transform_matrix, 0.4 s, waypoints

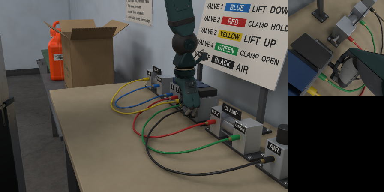R 505 187 41, -20 56 -80, 35 -72 -60, 0, tips 17 38 106, 19 53 108, 6 45 62. Base. Camera 440 -747 406, -7 95 -32, 100 8 1
matrix: 0.912 0.354 -0.205 0.505 0.406 -0.720 0.563 0.187 0.052 -0.597 -0.801 0.041; gripper: 0.000; thumb: 0.017 0.038 0.106; index: 0.019 0.053 0.108; middle: 0.006 0.045 0.062
base: 0.000 0.000 0.000

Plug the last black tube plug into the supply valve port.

matrix: 0.913 0.354 -0.204 0.505 0.406 -0.720 0.563 0.187 0.053 -0.597 -0.801 0.041; thumb: 0.021 0.057 0.093; index: 0.023 0.035 0.094
